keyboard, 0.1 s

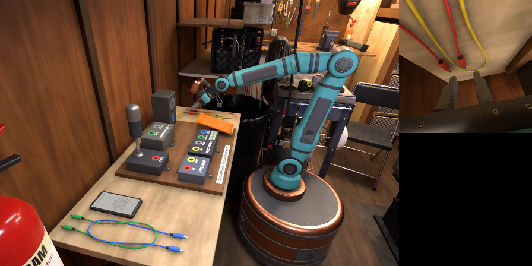R -21 540 1226, -70 69 17, -23 0 -97, 31. Camera 596, 1 51 86, 100 -2 0

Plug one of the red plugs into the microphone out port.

> a2 f9
